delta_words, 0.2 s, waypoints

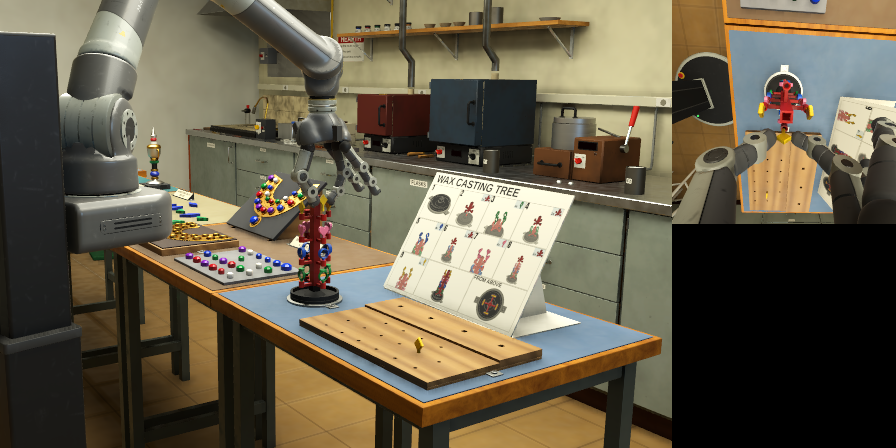R -25 255 1666, 1 100 2, 83 -2 56, 19, tips 0 -22 176, 30 115 165, 0 20 178, -30 115 164. Base. Camera 480, 0 19 98, 100 -1 0

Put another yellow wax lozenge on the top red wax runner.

R right 1 down 6 tipaway 0 close 15t500502499i500500500m500497499r500500500 B500500500
